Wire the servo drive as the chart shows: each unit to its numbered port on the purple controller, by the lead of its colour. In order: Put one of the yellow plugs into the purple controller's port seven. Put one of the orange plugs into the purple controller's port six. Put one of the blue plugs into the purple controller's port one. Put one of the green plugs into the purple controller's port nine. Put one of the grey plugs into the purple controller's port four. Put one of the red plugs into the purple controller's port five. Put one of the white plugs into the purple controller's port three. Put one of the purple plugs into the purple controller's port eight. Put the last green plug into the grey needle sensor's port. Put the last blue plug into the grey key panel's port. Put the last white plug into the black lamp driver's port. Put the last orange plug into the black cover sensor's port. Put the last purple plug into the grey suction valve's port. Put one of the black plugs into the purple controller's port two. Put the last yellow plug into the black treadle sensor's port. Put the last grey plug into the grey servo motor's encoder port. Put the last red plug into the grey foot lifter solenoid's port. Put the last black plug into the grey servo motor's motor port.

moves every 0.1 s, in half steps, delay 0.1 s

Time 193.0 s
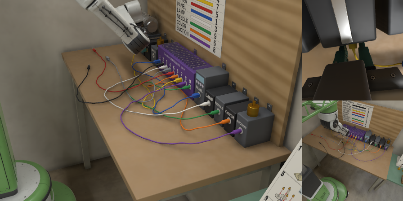C529 R494669692518598507537500407027e489624604

R493478496e508492502
R483458494500498500500
R474456496500486500500
R469466499500472500500
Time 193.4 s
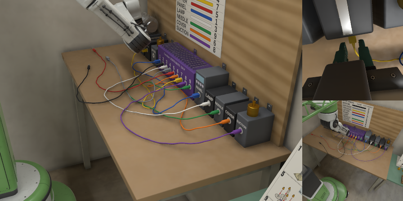C529 R492663692517598508539501408027e490623604

R465474503500462500500
R458482503500460500500
R456490503502462498500e509494498
R456494503502462498500e511494496
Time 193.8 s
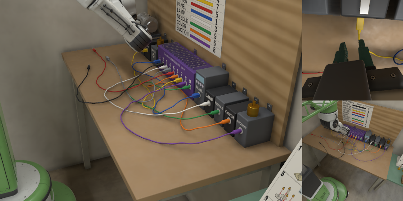C529 R485659692515598512559500419027e492622604

R461498502502462500500e509494498
R462500504500460500500e507494497
R465502503500460500500e506492499
R462506504502460500500e506494499
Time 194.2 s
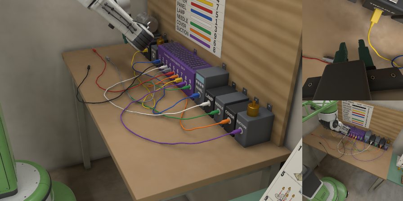C529 R476658693512598517581501442027e494621603

R460508504502460500500e506494499
R458508503502460500500e506494501
R458510503502462500500e505494503
R458512503502462498500
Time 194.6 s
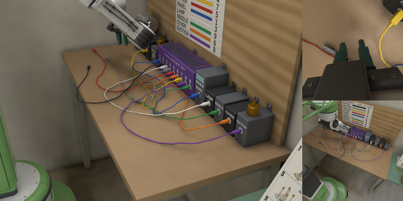C529 R468660694506598521595501468027e495619603

R456512503502460498500
R456512503500460500500
R458512503500460500500
R456512503502460500500
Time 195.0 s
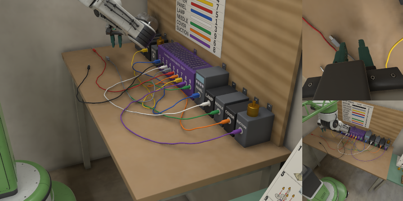C529 R459663694500597523600501496027e496618605

R456512503502462500500e505488513
R456512503502462500500
R461510502502464498500
R465508501502468500500
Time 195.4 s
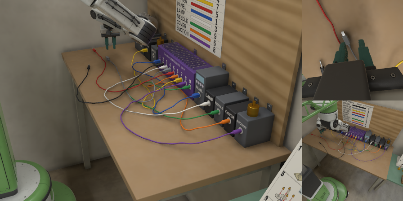C529 R450666695494597523597500524027e497616608

R479506502500480500500
R494502501
hold
hold
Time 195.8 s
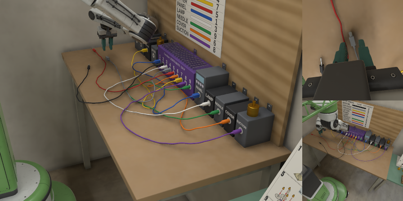C529 R446667695491597523593500536027e497615610

hold
R497518505500494500500
R495536511500488500500
R494544511500488500500
R496540507500492500500
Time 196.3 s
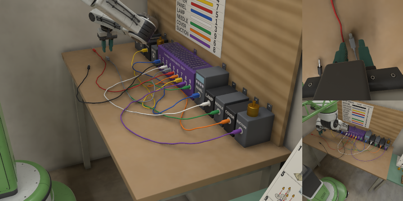C529 R446670696490597522592500540027e496615610

R497536503500496500500
R502530502e496504499
R505514503
R509500504
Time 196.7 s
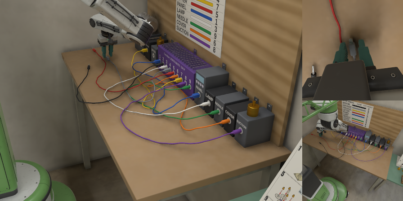C529 R445678697489597521590500543027e494617611

R511492505
R513492505
R513494507
R513496507
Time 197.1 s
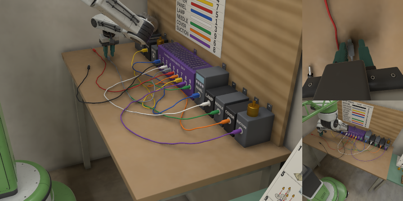C529 R447678698490597522590500543027e495616611

R513498507
R513500505
R513502505
R513500505
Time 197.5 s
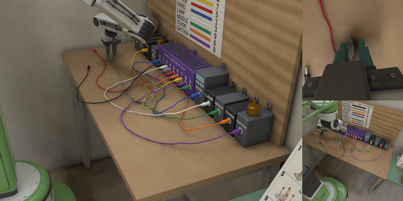C529 R450677700489597522590500543027e496615611

R507492504
R500484498
R494478490
R493478484
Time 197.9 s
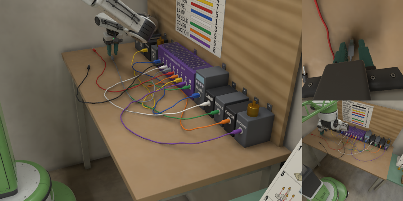C529 R452676700489597522590500543027e496614611

R493478484
R495482485
R496488491
hold
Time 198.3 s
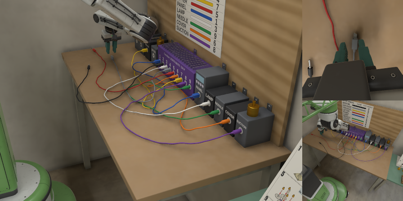C529 R450672697490597522590500543027e497614609

hold
hold
R508508508500514500500e498504502
R515516516500528500500e489512502
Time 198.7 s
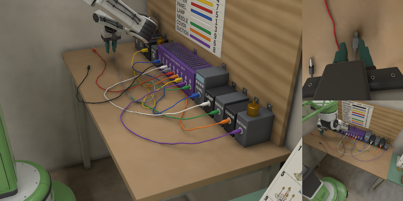C529 R450671697490597522591500542027e498614609

R515518518500532500500e483518502
R512518513500528500500e482516500
R507522508500516500500
R503520503
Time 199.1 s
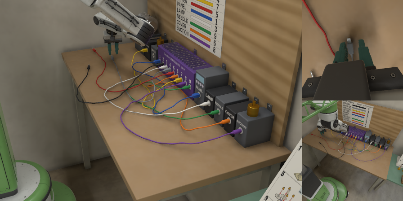C529 R453675700494597523597500522027e495617610

R496512499
R490504498
R486504497
R486504497
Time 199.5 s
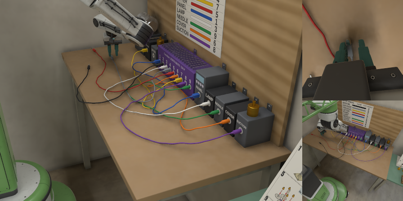C529 R452677700494597523598500522027e493618610

R488506497
R490506498
R490506498
R488504497
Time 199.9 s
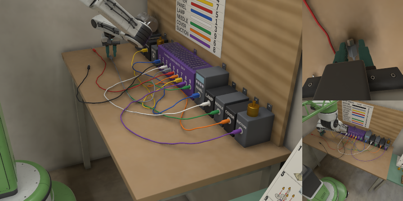C529 R450678700494597523598500522027e492619610

R488500491
R489494485
R492486480
R496484481
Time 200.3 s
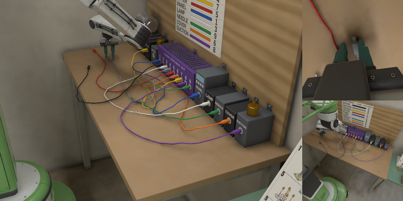C529 R448678697494597523598500522027e491620609

R499490487
R499496496
hold
hold
R496498507500498500500
